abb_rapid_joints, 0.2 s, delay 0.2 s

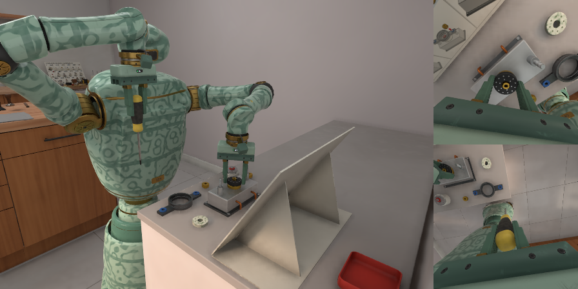R joints 151 45 -90 124 -84 122 -142, 317 -166 296, -1 0 -100, 5 -100 0, 29. L joints 113 21 -98 97 130 -101 52, 499 52 75, 0 -1 -100, -81 -58 1, 46. Torso joints 225. Base. Camera 960 -549 447, -63 70 -32, 74 67 2
T_ROB_R: MoveAbsJ [151.1,45.2,-90.0,124.0,-83.9,121.9,-142.2], vmax, fine, tool0;
T_ROB_R: g_MoveTo 28.8;
T_ROB_L: MoveAbsJ [112.7,20.7,-98.2,97.4,129.5,-100.7,52.2], vmax, fine, tool0;
T_ROB_L: g_MoveTo 46.3;
Set_torso [225.2];
Set_base [0.0,0.0,0.0];

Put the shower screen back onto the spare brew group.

T_ROB_R: MoveAbsJ [151.2,45.2,-90.0,123.9,-83.9,122.0,-142.2], vmax, fine, tool0;
T_ROB_R: g_MoveTo 19.1;
T_ROB_L: MoveAbsJ [112.4,20.8,-98.3,97.6,129.0,-100.4,52.2], vmax, fine, tool0;
T_ROB_L: g_MoveTo 39.4;
Set_base [0.2,-0.2,0.0];
